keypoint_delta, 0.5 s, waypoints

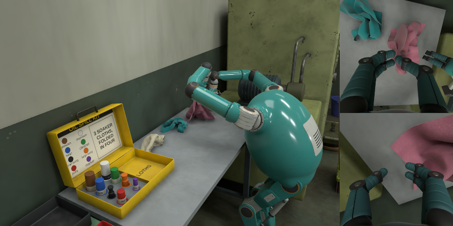R 273 717 1910, -12 99 -3, -79 -11 -61, 38, tips 0 -28 145, 12 27 146, -12 27 147. L 168 596 1761, -20 95 23, 48 -11 87, 0, tips 0 6 141, 12 -10 145, -12 -10 145. Base. Camera 1643, -2 37 93, 100 6 0

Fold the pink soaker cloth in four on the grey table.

R540467505466501511484490474t500496500i500504500m500504500 L516451470479487521481490520t500478487i500520489m500522489
